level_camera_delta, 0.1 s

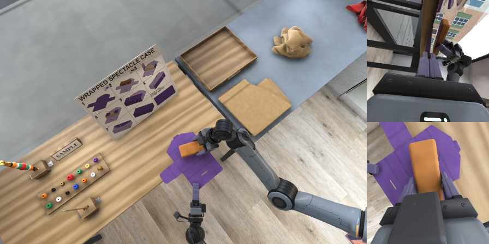R 68 996 212, -45 88 -14, -30 0 95, 61. L 59 1051 34, 3 0 100, 0 -100 0, 5. Base. Camera 1872, 0 95 32, 100 0 0

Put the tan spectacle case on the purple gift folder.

R491502482500481500490 L500500500500500500495 B500500500
